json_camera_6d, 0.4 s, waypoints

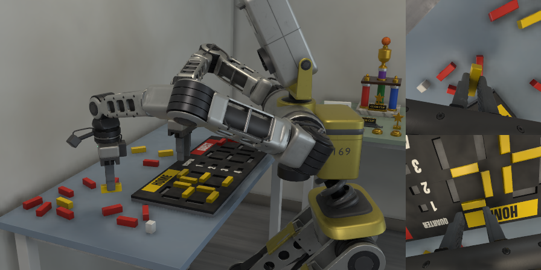R -58 59 1426, 0 95 32, -40 29 -87, 33. L -238 127 1216, 1 95 31, -26 -30 92, 15. Base. Camera 592, 0 -95 -31
{"right": {"position": [-0.058, 0.059, 1.426], "rotation": [0.915, 0.129, -0.382, -0.403, 0.290, -0.868], "gripper": 0.033}, "left": {"position": [-0.238, 0.127, 1.216], "rotation": [-0.964, 0.089, -0.249, -0.264, -0.300, 0.917], "gripper": 0.015}, "base": [0.000, 0.000, 0.000]}

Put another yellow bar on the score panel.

{"right": {"position": [-0.077, 0.035, 1.471], "rotation": [0.915, 0.124, -0.384, -0.403, 0.290, -0.868], "gripper": 0.033}, "left": {"position": [-0.155, 0.102, 1.288], "rotation": [-0.746, 0.219, -0.629, -0.666, -0.229, 0.710], "gripper": 0.000}, "base": [0.000, 0.000, 0.000]}
